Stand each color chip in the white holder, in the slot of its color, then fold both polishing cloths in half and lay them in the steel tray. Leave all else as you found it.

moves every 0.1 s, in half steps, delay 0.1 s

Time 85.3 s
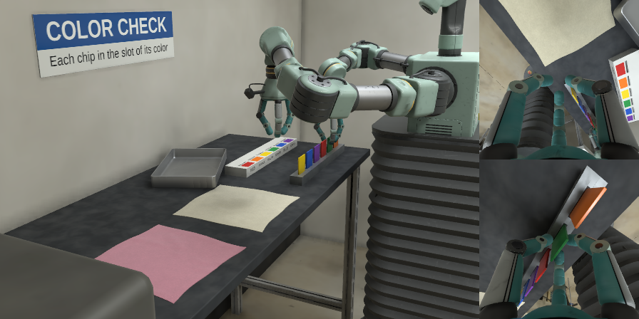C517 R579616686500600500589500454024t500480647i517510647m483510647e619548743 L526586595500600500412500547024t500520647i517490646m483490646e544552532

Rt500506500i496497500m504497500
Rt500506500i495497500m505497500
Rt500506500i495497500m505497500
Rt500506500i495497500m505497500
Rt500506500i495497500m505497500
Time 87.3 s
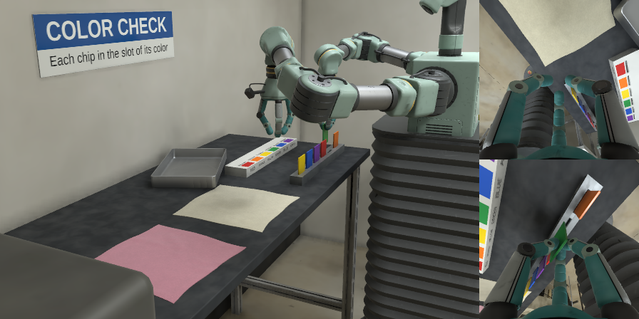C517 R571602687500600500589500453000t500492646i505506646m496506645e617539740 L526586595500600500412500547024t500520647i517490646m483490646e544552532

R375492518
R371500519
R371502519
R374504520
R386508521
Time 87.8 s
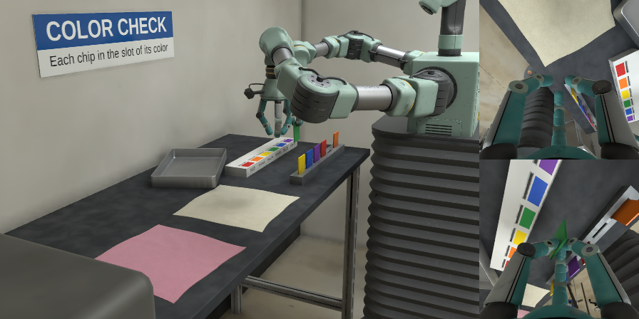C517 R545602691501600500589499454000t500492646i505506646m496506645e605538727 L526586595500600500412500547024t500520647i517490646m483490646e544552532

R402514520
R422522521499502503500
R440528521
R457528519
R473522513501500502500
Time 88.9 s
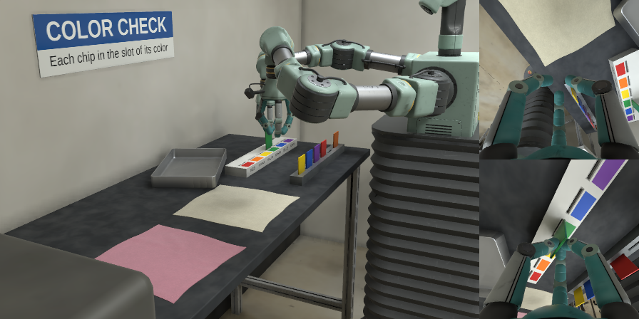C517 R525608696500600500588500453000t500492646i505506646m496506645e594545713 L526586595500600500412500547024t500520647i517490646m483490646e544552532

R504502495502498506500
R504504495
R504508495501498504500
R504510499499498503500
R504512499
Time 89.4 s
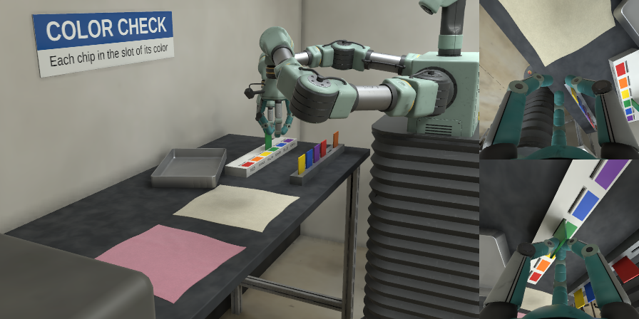C517 R525610695497600501589503454000t500492646i505505646m496506645e595546715 L526586595500600500412500547024t500520647i517490646m483490646e544552532

R503510501
R504510499
R504510499
R504510499
R503510501
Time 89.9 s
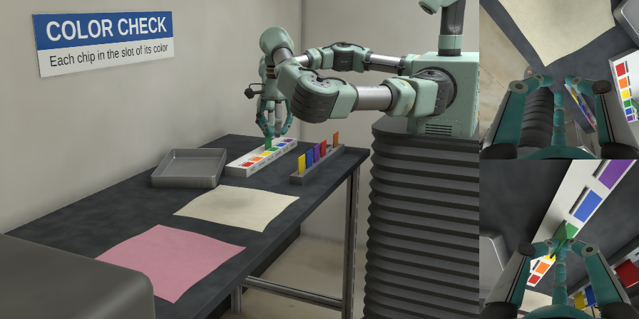C517 R525612695497600501589503454000t500492646i505505646m496505645e595547715 L526586595500600500412500547024t500520647i517490646m483490646e544552532

R503512501
R504512499
R506512501
R504512499
hold
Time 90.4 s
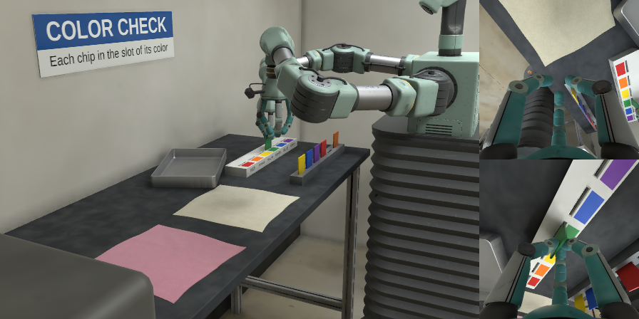C517 R525614695496600501589503454000t500492646i505505646m496506645e595548716 L526586595500600500412500547024t500520647i517490646m483490646e544552532

hold
R503498501500500500500
R503498498
hold
hold
hold
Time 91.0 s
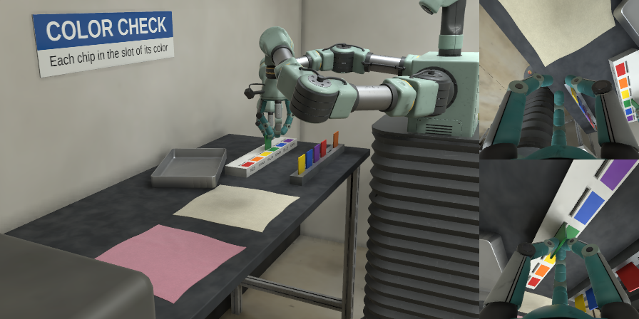C517 R525614695497600501589503454000t500492646i505506646m496506645e595548716 L526586595500600500412500547024t500520647i517490646m483490646e544552532

hold
hold
R503500498499500498500
R504500499
R504502499
R504506499
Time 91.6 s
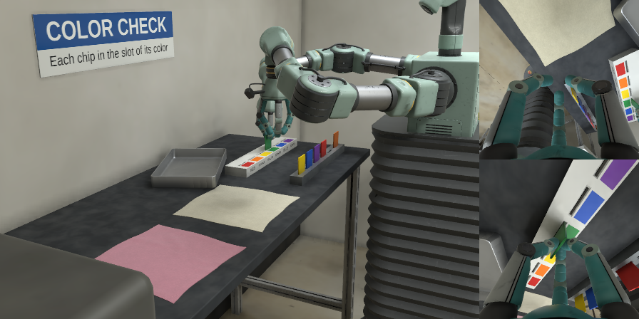C517 R525614695497600501589503454000t500492646i505506646m496506645e595548715 L526586595500600500412500547024t500520647i517490646m483490646e544552532

R504510499
R504512499
hold
R503512498
hold
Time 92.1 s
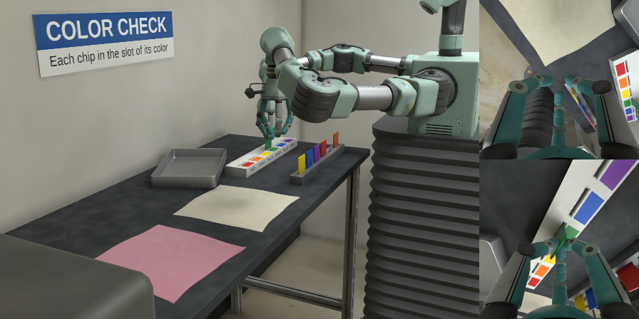C517 R525614695497600500589503454000t500492646i505506646m496506644e595549715 L526586595500600500412500547024t500520647i517490646m483490646e544552532

hold
Rm532478466
R504510499
hold
R504514499
R504518499
R506520498
R506522498
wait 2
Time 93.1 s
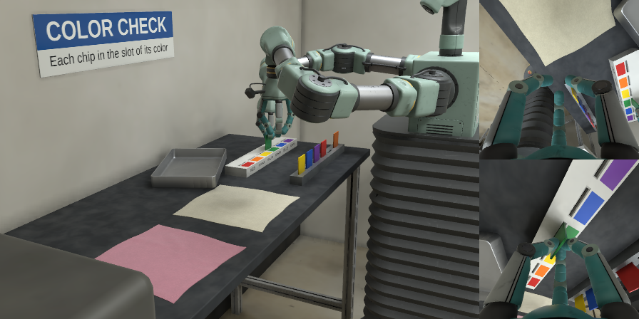C517 R525614695496600500589504454000t500492646i505506645m496506644e595549716 L526586595500600500412500547024t500520647i517490646m483490646e544552532

R504512499
R503502498
R502488496
R501476494
R503466493
R504462495
R505472497
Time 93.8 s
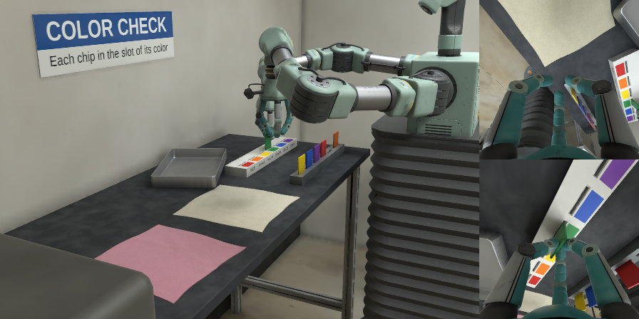C517 R525611695497600500589502454000t500492646i505506646m496506645e595546715 L526586595500600500412500547024t500520647i517490646m483490646e544552532

hold
hold
hold
hold
hold
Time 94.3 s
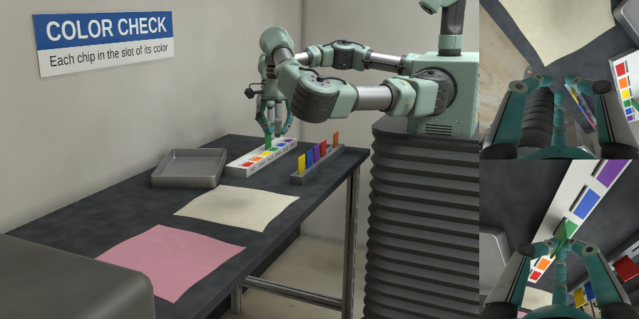C517 R525609694497600500589502454000t500492646i505506646m496506645e595545714 L526586595500600500412500547024t500520647i517490646m483490646e544552532

R506498501
R507498503
hold
hold
hold
hold
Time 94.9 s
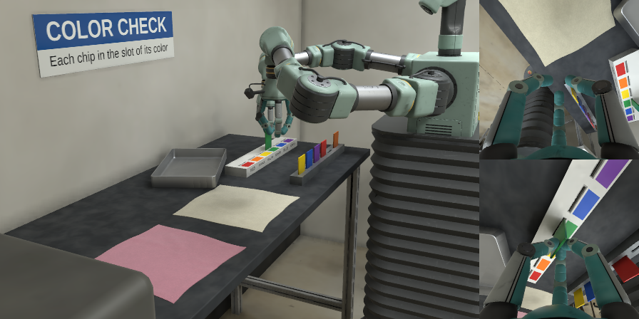C517 R525609695497600500589503454000t500492646i505506646m496506645e595545715 L526586595500600500412500547024t500520647i517490646m483490646e544552532

hold
R504502502
R505506504
R505510504
R504512502
R504514499
R503512501
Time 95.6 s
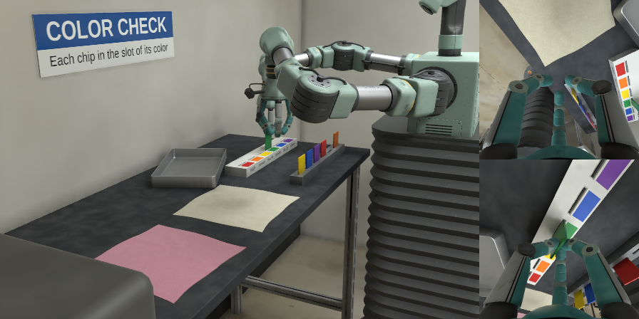C517 R525611695497600500589503454000t500492646i505506646m496506645e595546715 L526586595500600500412500547024t500520647i517490646m483490646e544552532

R504512499
R504512499
R504512499
R504512499
R504512499
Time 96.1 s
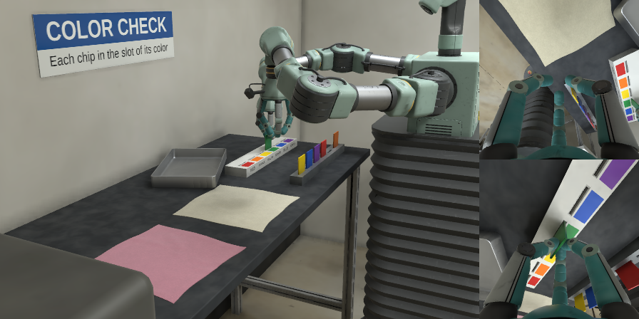C517 R525614695497600500589503454000t500492646i505506646m496506644e595548715 L526586595500600500412500547024t500520647i517490646m483490646e544552532

R504510499
hold
hold
hold
hold
R504508499
